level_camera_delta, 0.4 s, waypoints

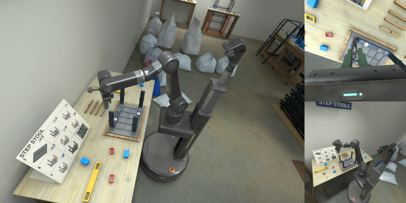R -181 764 714, 0 100 0, -37 0 93, 15. Base. Camera 1047, 11 68 72, 99 -16 0

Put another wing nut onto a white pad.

R537549574501477499485 B500500500
